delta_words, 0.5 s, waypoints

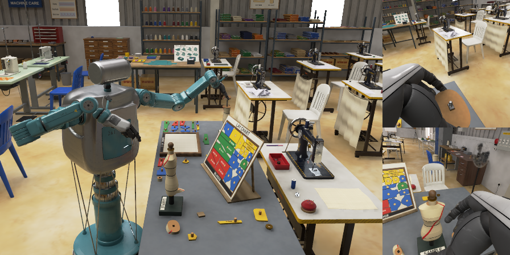R -246 519 1350, 37 82 45, 78 -1 -62, 41, tips 15 8 125, 15 85 126, 6 43 74. L 250 565 2264, 56 83 0, 0 0 -100, 50, tips 16 -2 125, 15 -90 125, 7 -45 63. Base. Camera 854, 0 33 94, 100 -1 0

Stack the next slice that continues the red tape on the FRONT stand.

R right 0t500500500i500500500m500500500 L down 54 tipaway 0 close 15t501487501i501512501 B500500500
